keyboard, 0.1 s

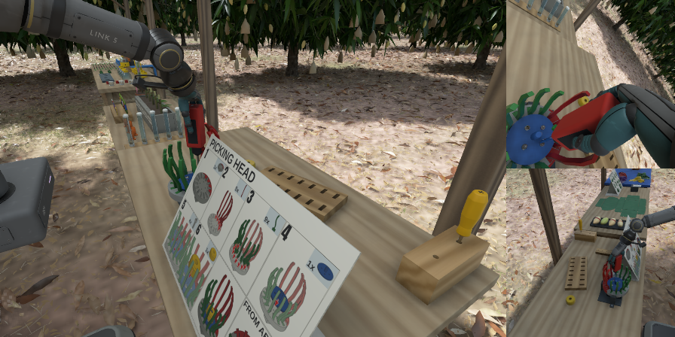R -153 227 681, 4 100 0, 24 -1 97, 35, tips 11 14 104, 20 62 105, 5 63 105. Base. Camera 479, 0 46 89, 100 0 0

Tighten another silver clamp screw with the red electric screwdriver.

> r4 x15
